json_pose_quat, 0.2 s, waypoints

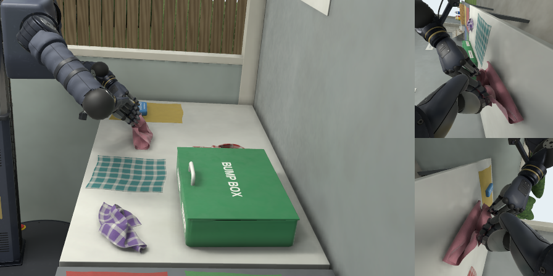R 395 -74 84, 72 -9 -69, 12 99 0, 0, tips 19 48 123, 21 62 124, 5 48 126, -12 51 121, -28 53 109. L 405 40 85, 73 -4 -69, 5 100 0, 0, tips 18 -46 123, 22 -60 125, 5 -50 126, -12 -50 121, -27 -52 109. Base. Camera 187 -1924 832, 25 89 -39, 97 -23 8
{"right": {"position": [0.395, -0.074, 0.084], "rotation": [0.394, 0.057, 0.917, -0.024], "gripper": 0.000, "thumb": [0.019, 0.048, 0.123], "index": [0.021, 0.062, 0.124], "middle": [0.005, 0.048, 0.126], "ring": [-0.012, 0.051, 0.121], "little": [-0.028, 0.053, 0.109]}, "left": {"position": [0.405, 0.040, 0.085], "rotation": [0.395, 0.023, 0.918, -0.010], "gripper": 0.000, "thumb": [0.018, -0.046, 0.123], "index": [0.022, -0.060, 0.125], "middle": [0.005, -0.050, 0.126], "ring": [-0.012, -0.050, 0.121], "little": [-0.027, -0.052, 0.109]}, "base": [0.000, 0.000, 0.000]}

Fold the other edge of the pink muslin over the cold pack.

{"right": {"position": [0.385, -0.073, 0.065], "rotation": [0.425, 0.057, 0.903, -0.026], "thumb": [0.018, 0.064, 0.115], "index": [0.020, 0.055, 0.122], "middle": [0.005, 0.041, 0.122]}, "left": {"position": [0.395, 0.041, 0.064], "rotation": [0.429, 0.022, 0.903, -0.011], "thumb": [0.018, -0.064, 0.115], "index": [0.021, -0.050, 0.122], "middle": [0.005, -0.044, 0.122]}}
